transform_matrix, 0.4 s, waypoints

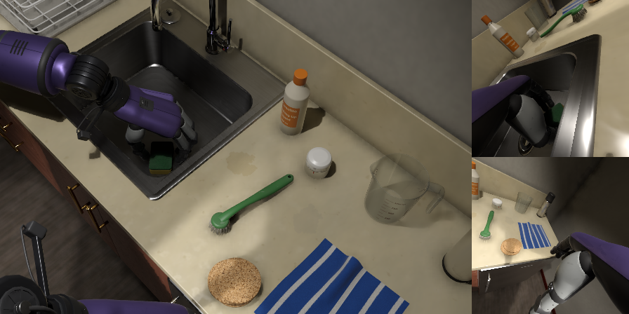R 653 114 1129, 0 0 -100, 100 0 0, 168, tips 26 -18 216, 37 182 218, 7 183 219, -22 184 213, -49 181 180. L 576 728 777, 0 0 -100, -100 0 0, 70, tips 26 -34 217, 36 -130 219, 7 -130 219, -22 -131 213, -48 -132 192. Camera 759 -69 2021, 2 54 -84, 100 0 2
right matrix: 0.001 1.000 0.000 0.653 1.000 -0.001 -0.001 0.114 -0.001 0.000 -1.000 1.129; gripper: 0.168; thumb: 0.026 -0.018 0.216; index: 0.037 0.182 0.218; middle: 0.007 0.183 0.219; ring: -0.022 0.184 0.213; little: -0.049 0.181 0.180
left matrix: 0.001 -1.000 -0.001 0.576 -1.000 -0.001 0.002 0.728 -0.002 0.001 -1.000 0.777; gripper: 0.070; thumb: 0.026 -0.034 0.217; index: 0.036 -0.130 0.219; middle: 0.007 -0.130 0.219; ring: -0.022 -0.131 0.213; little: -0.048 -0.132 0.192

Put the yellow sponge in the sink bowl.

right matrix: 0.001 1.000 0.001 0.653 1.000 -0.001 -0.001 0.113 -0.001 0.001 -1.000 1.129
left matrix: 0.000 -1.000 -0.001 0.577 -1.000 0.000 0.001 0.728 -0.001 0.001 -1.000 0.788; gripper: 0.087; thumb: 0.026 -0.022 0.217; index: 0.037 -0.141 0.219; middle: 0.007 -0.141 0.219; ring: -0.022 -0.143 0.213; little: -0.048 -0.145 0.191
